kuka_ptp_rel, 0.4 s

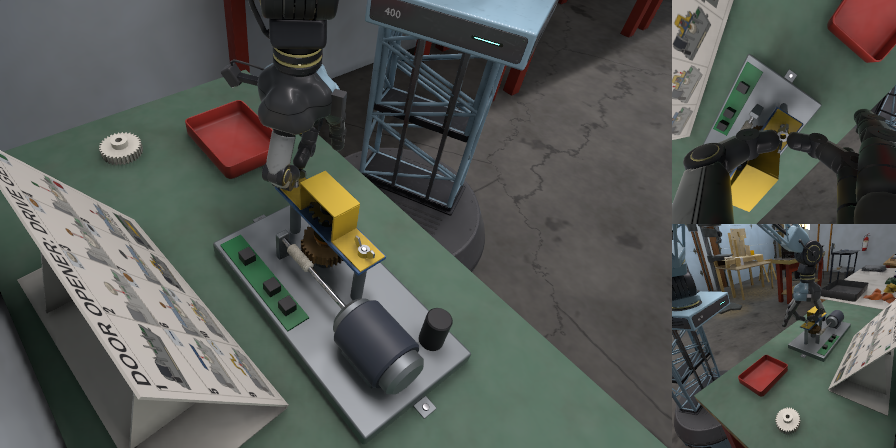R joints 38 38 51 109 -38 51 -154, 682 7 157, 1 0 -100, -99 -11 -1, 8, tips 0 -18 158, 30 99 175, 0 14 160, -30 94 176. Torso joints 497. Camera 1167 286 676, -61 -26 -75, -46 89 7

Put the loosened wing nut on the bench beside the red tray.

PTP_REL {A1 4.98, A2 -5.26, A3 0.20, A4 7.91, A5 3.14, A6 -4.36, A7 4.50}
GRIP(0.0)
